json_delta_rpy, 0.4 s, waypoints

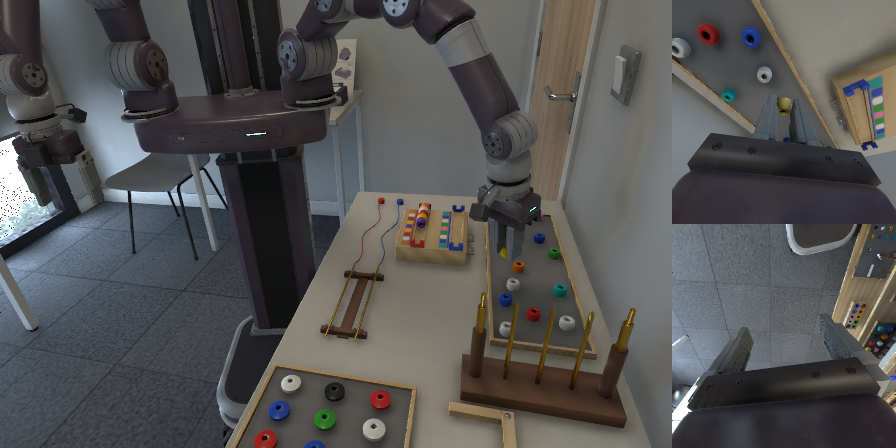R 317 -266 203, 0 0 -100, 0 100 0, 94. L 369 550 72, -8 13 -99, -83 -55 0, 21. Base. Camera 1039 290 519, -87 -6 -49, -3 100 -8

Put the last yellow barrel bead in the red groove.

{"right": {"position": {"x": -0.1, "y": 0.1, "z": 0.2}, "rotation": {"roll": 0.0, "pitch": -0.1, "yaw": 0.0}}, "left": {"position": {"x": -55.5, "y": -54.4, "z": 19.9}, "rotation": {"roll": -17.5, "pitch": -11.1, "yaw": 17.9}, "grip": 0.19}, "base": {"forward": 0.0, "left": -0.1, "turn_left": 0.0}}
